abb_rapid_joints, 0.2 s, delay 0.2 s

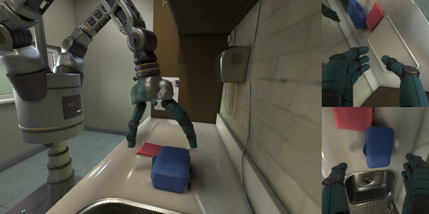R joints -11 52 -28 92 10 26 -18, 807 -279 170, 21 2 -98, 98 3 21, 202, tips 0 -119 232, 37 117 235, 0 117 235, -37 117 235. L joints -12 38 -36 127 -73 -38 21, 677 188 238, 52 -43 -74, -56 48 -68, 45, tips 0 38 232, 37 -35 234, 0 -35 234, -37 -35 234. Torso joints 293. Camera 907 -774 409, -20 95 -22, 98 22 4
T_ROB_R: MoveAbsJ [-10.9,51.7,-28.4,91.5,10.5,25.7,-17.8], vmax, fine, tool0;
T_ROB_R: g_MoveTo 201.7;
T_ROB_R: Set_thumb [0.0,-119.3,231.8];
T_ROB_R: Set_index [36.8,117.0,234.7];
T_ROB_R: Set_middle [0.0,116.7,234.7];
T_ROB_R: Set_ring [-36.8,116.7,234.6];
T_ROB_L: MoveAbsJ [-11.8,37.9,-36.0,127.3,-72.6,-38.3,20.9], vmax, fine, tool0;
T_ROB_L: g_MoveTo 44.9;
T_ROB_L: Set_thumb [0.0,37.7,232.2];
T_ROB_L: Set_index [36.8,-35.2,234.4];
T_ROB_L: Set_middle [0.0,-35.5,234.4];
T_ROB_L: Set_ring [-36.8,-35.3,234.4];
Set_torso [293.3];

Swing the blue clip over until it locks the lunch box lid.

T_ROB_R: MoveAbsJ [2.3,38.2,-17.3,107.8,8.9,10.0,-33.3], vmax, fine, tool0;
T_ROB_R: Set_thumb [0.0,-119.5,232.3];
T_ROB_R: Set_index [36.9,116.9,234.8];
T_ROB_R: Set_middle [0.0,116.0,234.9];
T_ROB_R: Set_ring [-36.9,115.7,234.5];
T_ROB_L: MoveAbsJ [-11.9,38.0,-36.0,127.3,-72.3,-38.3,20.8], vmax, fine, tool0;
T_ROB_L: g_MoveTo 45.2;
T_ROB_L: Set_thumb [0.0,38.4,231.6];
T_ROB_L: Set_index [36.9,-35.1,234.0];
T_ROB_L: Set_middle [0.0,-35.6,234.3];
T_ROB_L: Set_ring [-36.9,-34.8,234.0];
